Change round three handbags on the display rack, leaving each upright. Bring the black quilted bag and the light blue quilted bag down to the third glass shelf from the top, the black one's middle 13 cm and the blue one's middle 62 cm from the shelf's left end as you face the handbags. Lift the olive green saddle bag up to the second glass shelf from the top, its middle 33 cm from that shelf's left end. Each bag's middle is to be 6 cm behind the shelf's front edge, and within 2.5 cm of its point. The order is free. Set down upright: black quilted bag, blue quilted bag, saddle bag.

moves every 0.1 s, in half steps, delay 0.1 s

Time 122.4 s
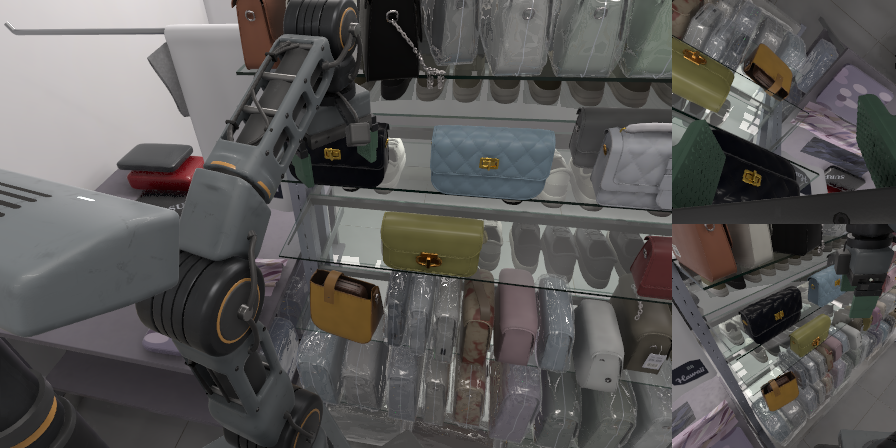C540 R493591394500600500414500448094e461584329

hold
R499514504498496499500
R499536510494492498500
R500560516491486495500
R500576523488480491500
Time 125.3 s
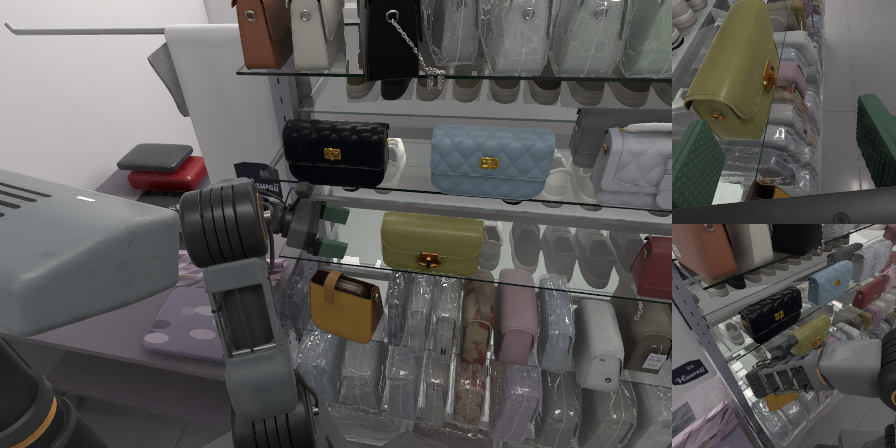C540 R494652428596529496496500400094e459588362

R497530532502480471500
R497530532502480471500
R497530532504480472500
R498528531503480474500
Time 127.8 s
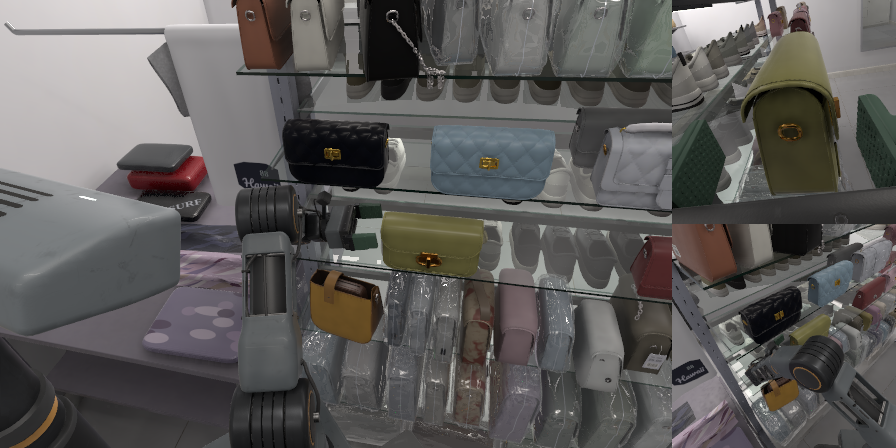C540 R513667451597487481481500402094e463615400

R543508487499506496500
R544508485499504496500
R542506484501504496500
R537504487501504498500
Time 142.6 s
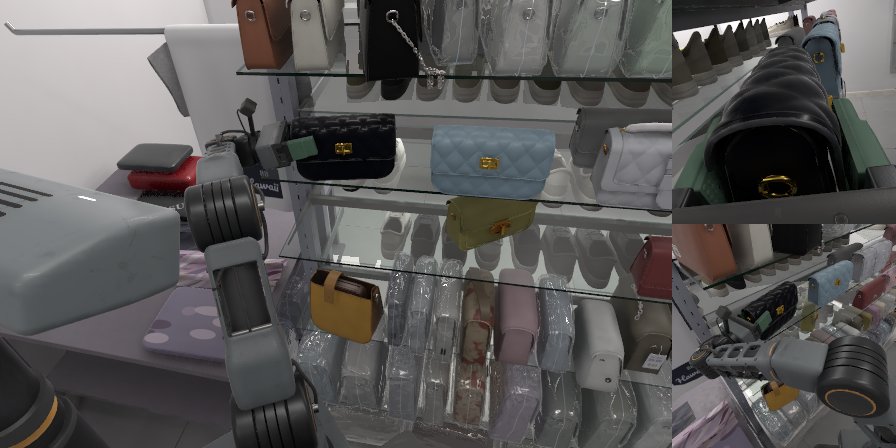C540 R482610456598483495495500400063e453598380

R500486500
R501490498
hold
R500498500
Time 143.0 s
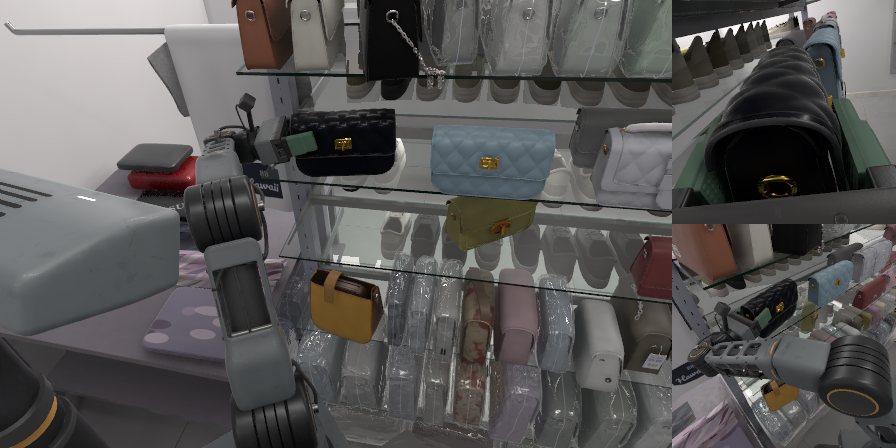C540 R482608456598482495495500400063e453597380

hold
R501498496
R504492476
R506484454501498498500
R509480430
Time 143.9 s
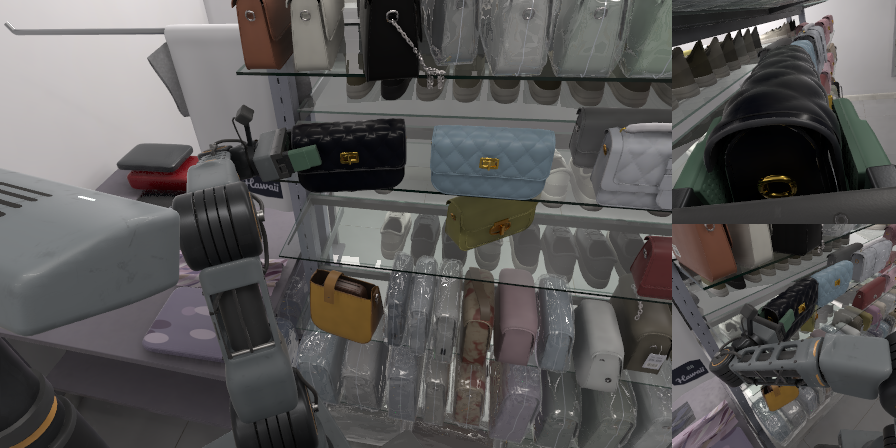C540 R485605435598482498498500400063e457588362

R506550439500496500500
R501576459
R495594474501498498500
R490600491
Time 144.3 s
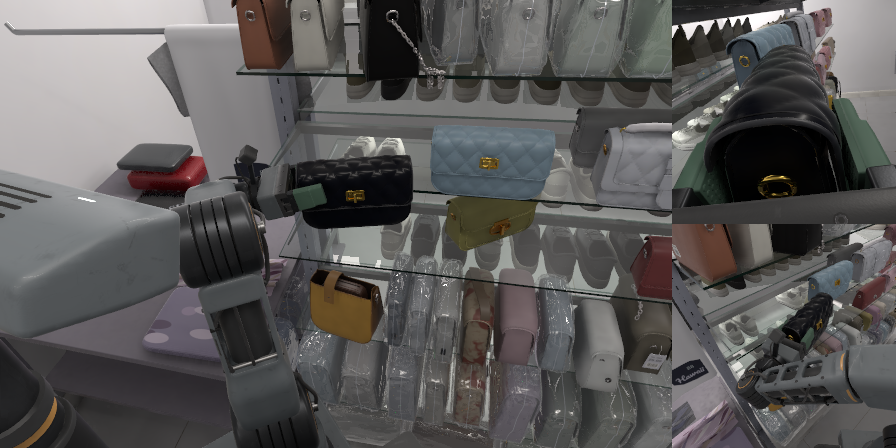C540 R486618422598482501501500400063e459585353

R487602503
R484598514500502500500
R479592523500504500500
R476582535
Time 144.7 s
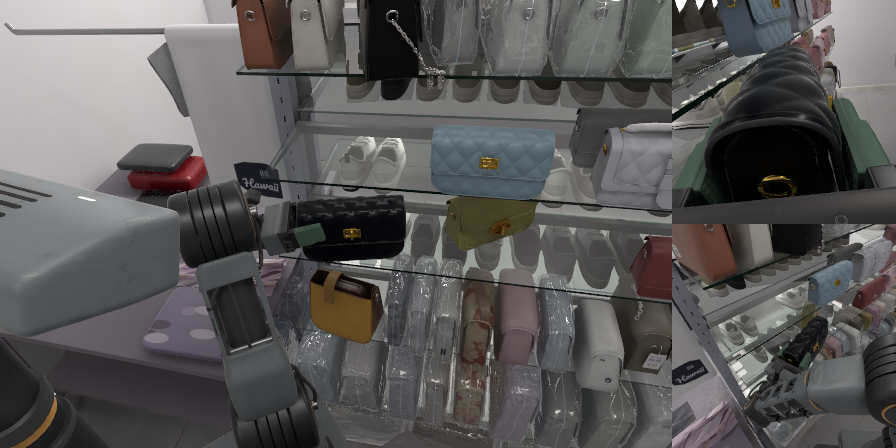C540 R483640424598483500500501400063e454589365

R477570546499502498500
R476564558
R474560572
R474552580501498498500
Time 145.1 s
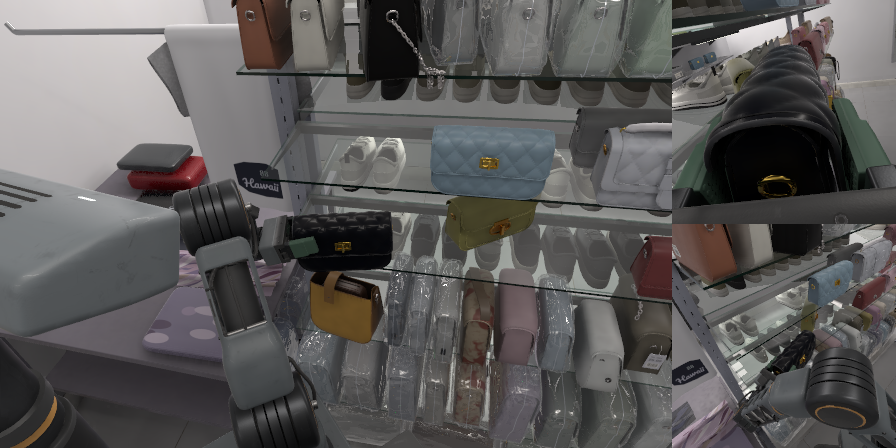C540 R477656436598482499499500400063e448600382

R478542581
R484530574
R487522569499496498500
R492516560
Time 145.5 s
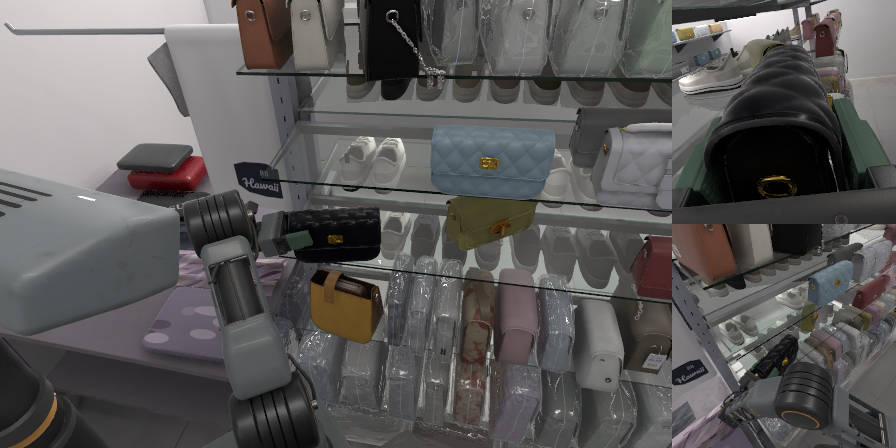C540 R473665453598482499499500400063e443614395

R495514550
R496514536
R498514524
R501508513
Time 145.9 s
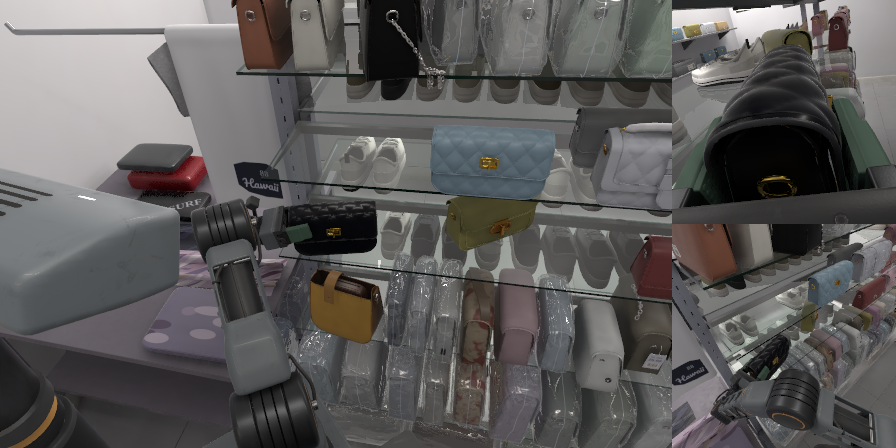C540 R471669463598482500500500400063e442623401

hold
hold
R499500502501500498500
hold
hold
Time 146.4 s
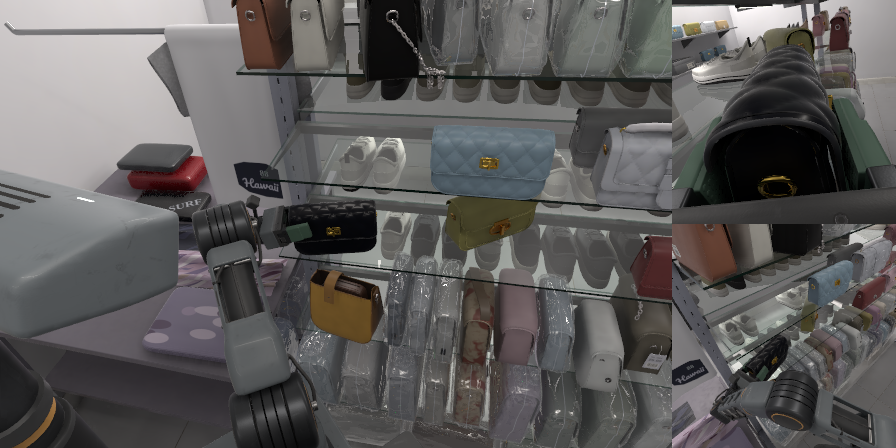C540 R471669463598482500500498400063e442625402

hold
R500500500501500498500
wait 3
R500500500501500498531
R500500500500500500500
hold
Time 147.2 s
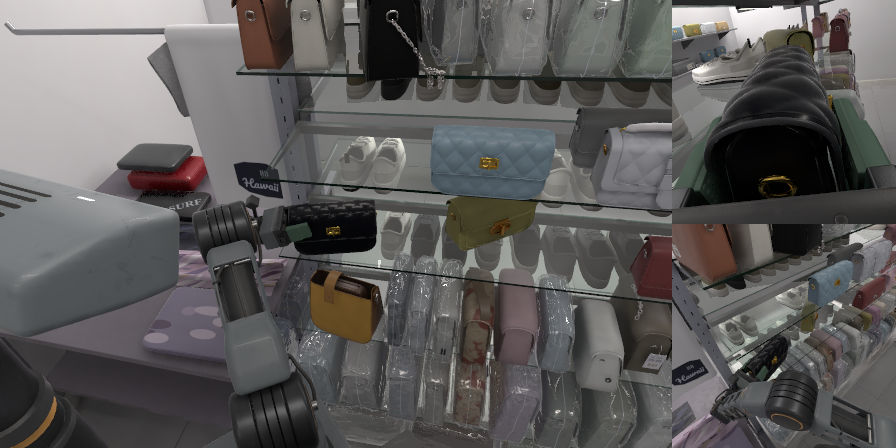C540 R471669463598481500500498400063e442625402

hold
hold
hold
hold
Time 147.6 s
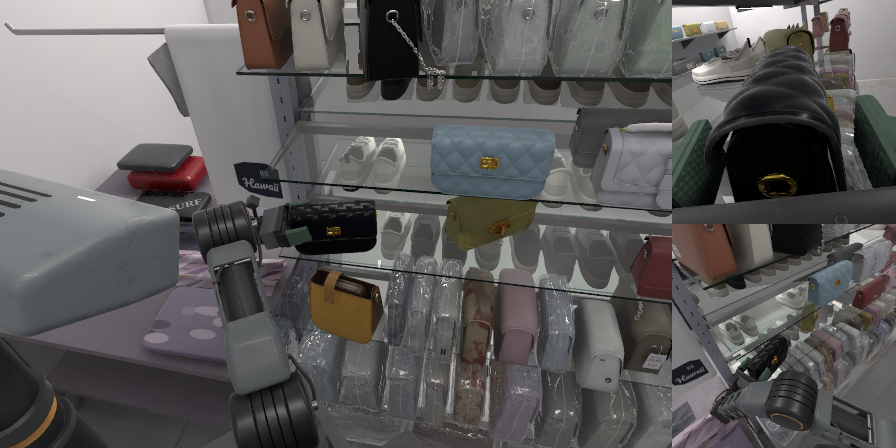C540 R471669463598481500500498400094e442625402

hold
R481498501503496505500
R460496503504494509500
R448492502502494509500
R444490499500494508500
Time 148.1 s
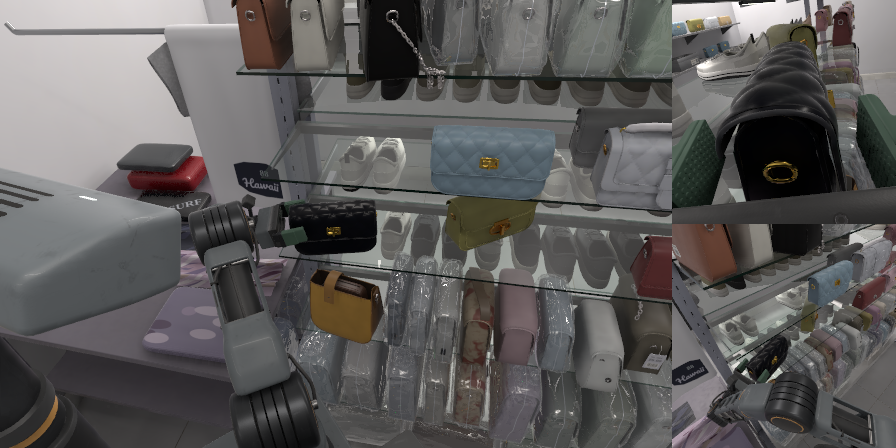C540 R467669464599484502502500400094e440624401

R438486498499492510500
R430482489501492511500
R433468471499490510500
R447456450499488510500
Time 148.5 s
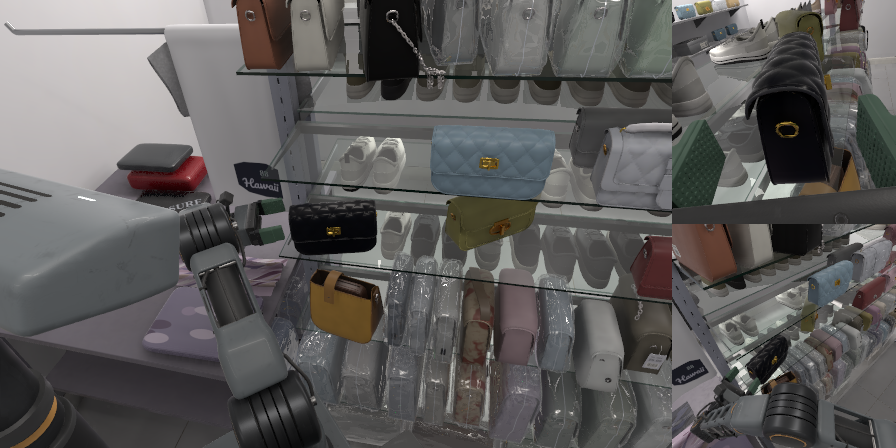C540 R453666463599492508508500400094e434622397

R485448432500488508500
R523448425499492502500
R549448428501494498500
R560450433501494496500
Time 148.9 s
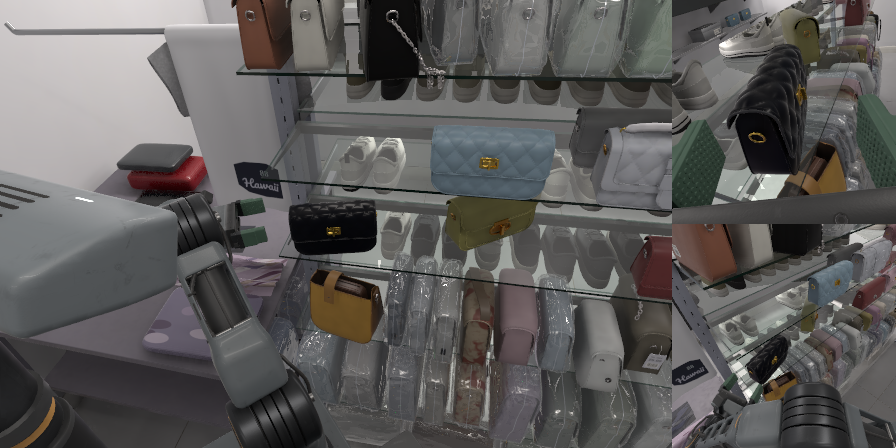C540 R449656450599497517517500401094e435607384

R566450439501496496500
R571448447501496496500
R573448460501496496500
R575446467502498494500
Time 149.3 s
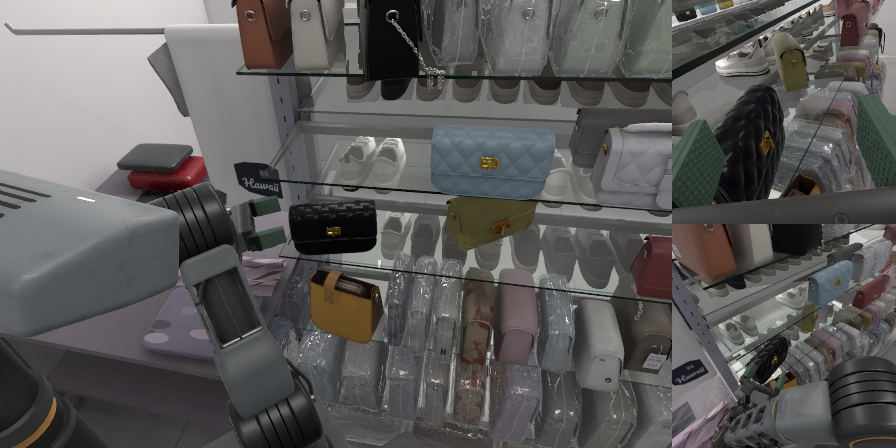C540 R462645436598494521521501402094e445594370

R577444476504498495500
R579442482503496497500
R579442491501496496500
R578444496501498496500
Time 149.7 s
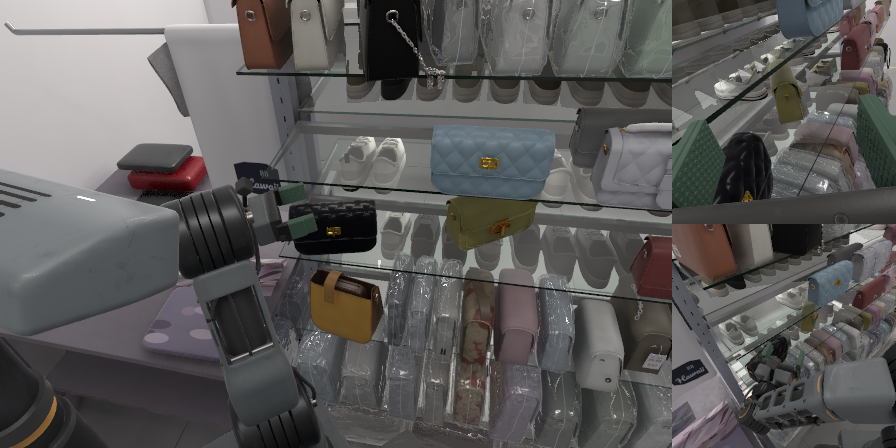C540 R479633430597490524524502403094e456586357

R579444505501498496500
R582442510501496496500
R582442512
R575446514501498498500
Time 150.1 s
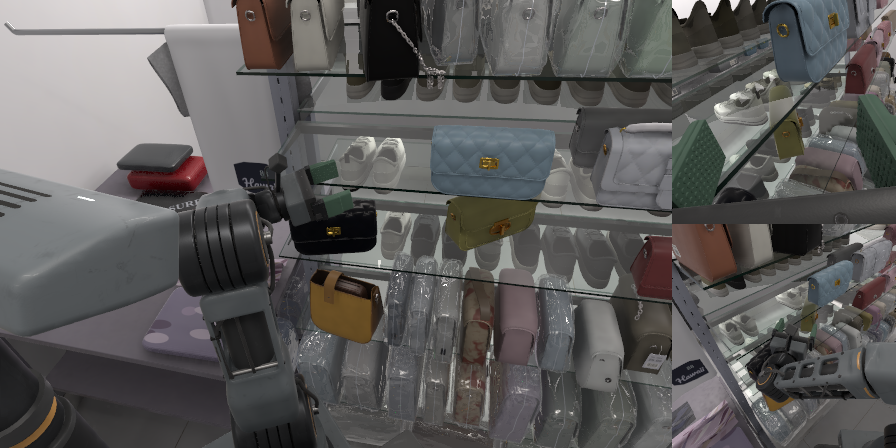C540 R497620430596488526526502404094e462584346

R564452515502498499500
R558458514502498499500
R548466513501498498500
R537476510
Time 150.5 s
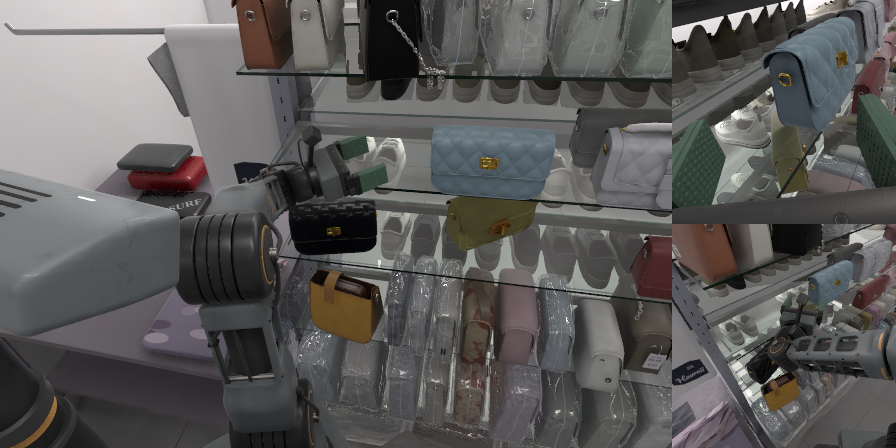C540 R512610433595486527527502404094e464584342

R519486507
hold
R500500500
hold
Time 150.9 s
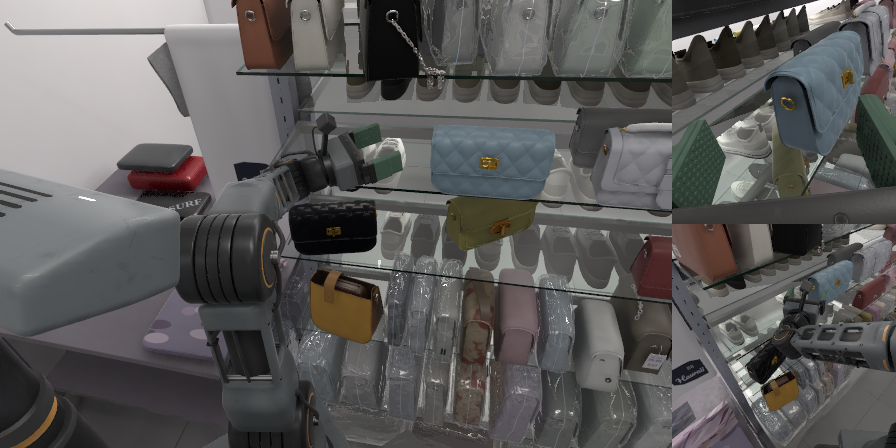C540 R517606434595486527528502404094e465584342

R502500501
R506502508500508500500
R512502518499518502500
R518504526497526503500
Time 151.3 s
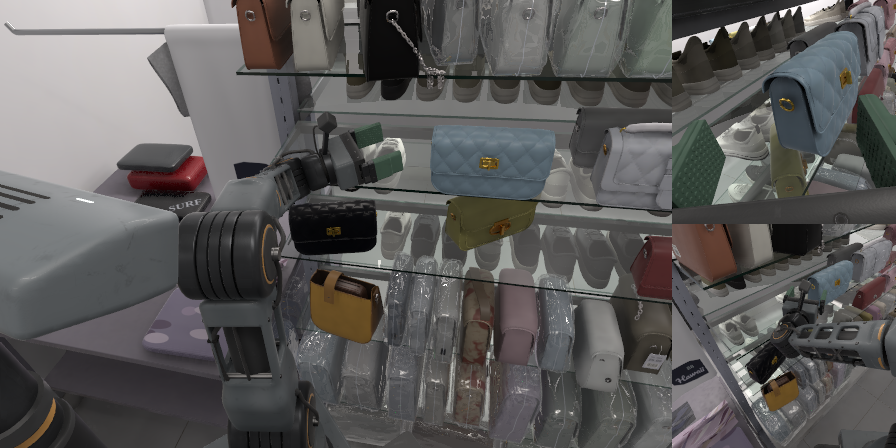C540 R518607435596486523524502403094e465584344

R524504525497530503500
R531504523499532502500
R538506521499532502500
R550508514498530499500
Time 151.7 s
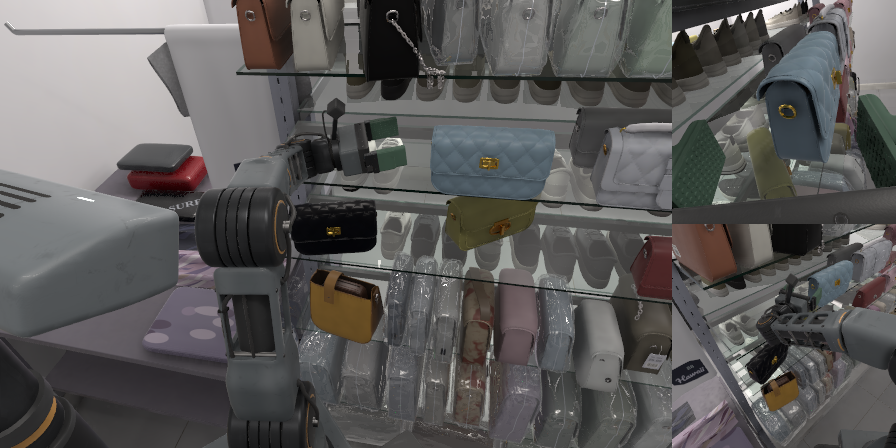C540 R524607440599488501501501400094e466587359

R559506504499526498500
R561508496499520498500
R556510491499514496500
R551510487500510494500
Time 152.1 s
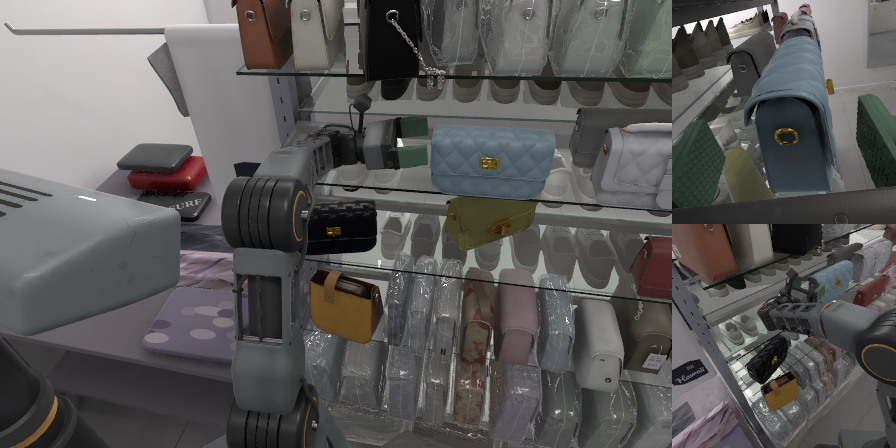C540 R536609441598487483483500402094e471591370

R545508485499508496500
R542508484499508496500
R539506486499506496500
R536506489499504498500
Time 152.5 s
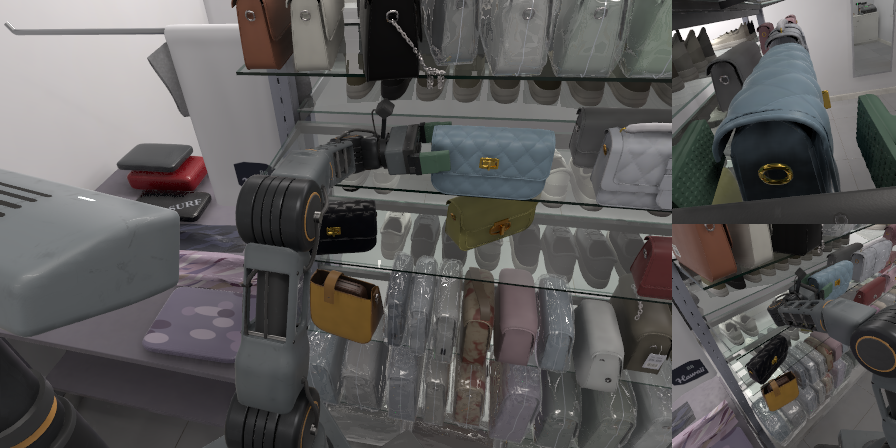C540 R546611438596483476476500403094e475593373

R529504491
R516502494
hold
hold
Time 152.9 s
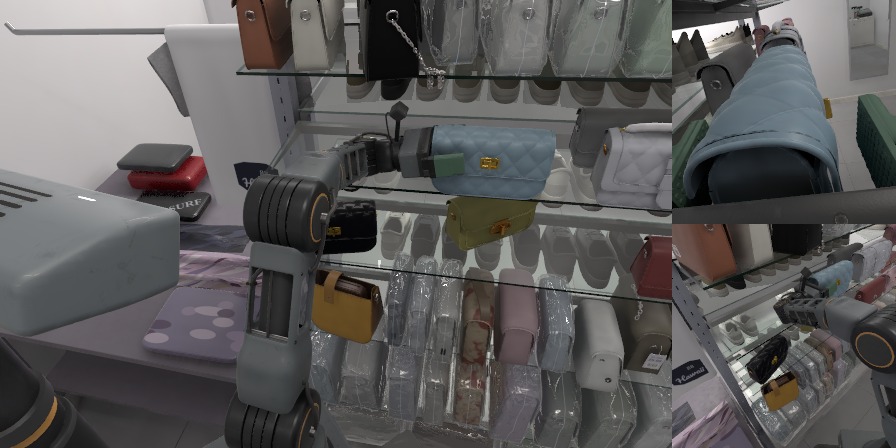C540 R551612436595483475475500403094e477594373

R500500500500500500460
R500500500500500500460
R500500500500500500460
hold
R500500500500500500460
R500500500500500500460
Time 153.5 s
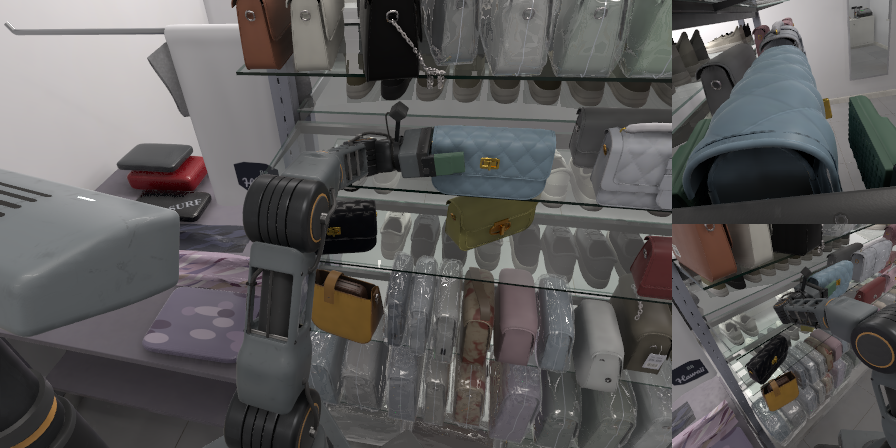C540 R551612436595483475475500403079e477594373

R500500500500500500460
R500500500500500500460
R500500500500500500490
R500500500500500500490
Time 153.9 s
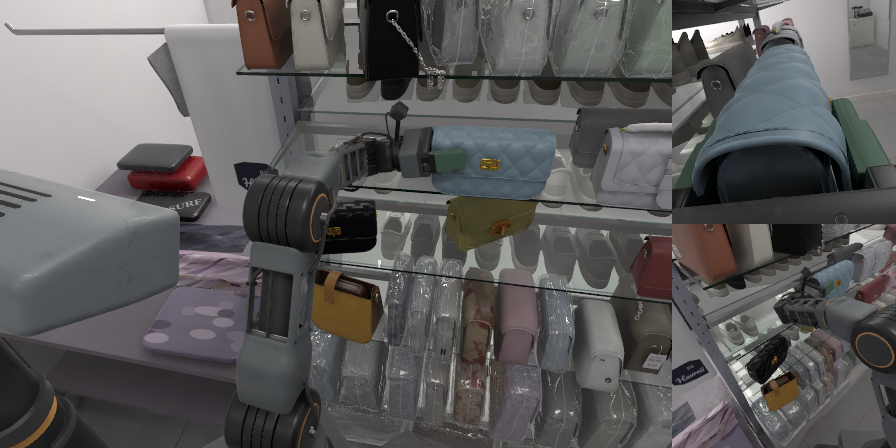C540 R551611436595483476475500403063e477594373

R500500500500500500490
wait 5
R500498500
R500494500
R500488500
R498482499
R498482499
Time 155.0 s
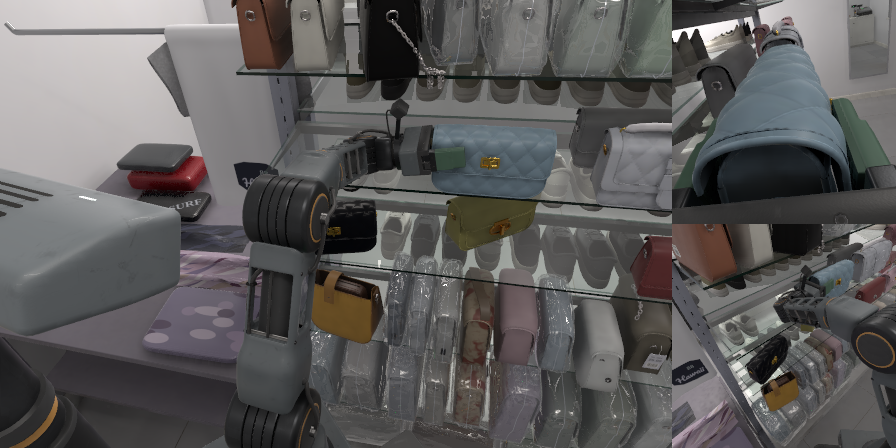C540 R551610436596483475475500403063e477593373

R500484500
R502490501499500496500
hold
hold
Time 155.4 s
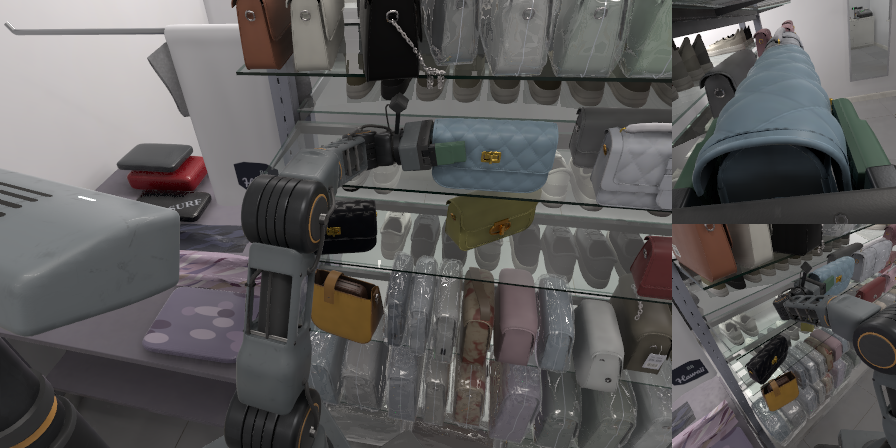C540 R551608436595482475475500403063e477593372

hold
R492490477
R485484455
R485486432
